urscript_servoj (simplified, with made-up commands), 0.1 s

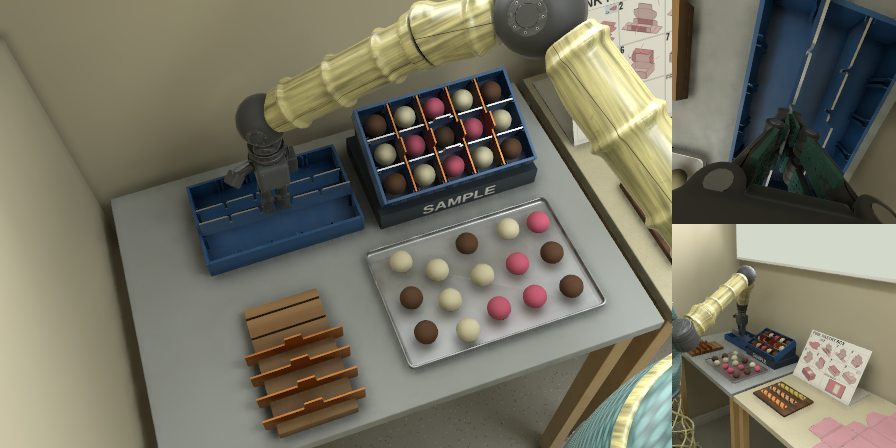R joints 120 10 33 80 -41 -52 -25, 867 -60 943, 0 3 -100, 88 -47 -1, 2. Torso joints 662. Base. Camera 180 387 2100, 41 -35 -84, -72 -69 -6
servoj([2.0880, 0.1774, 0.5680, 1.4036, -0.7086, -0.9088, -0.4433])
rq_move(250)
set_torso([0.662])
set_base([0.000, 0.000, 0.0000])

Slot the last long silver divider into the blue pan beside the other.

servoj([2.0832, 0.1599, 0.5575, 1.3967, -0.7139, -0.9130, -0.4333])
rq_move(255)
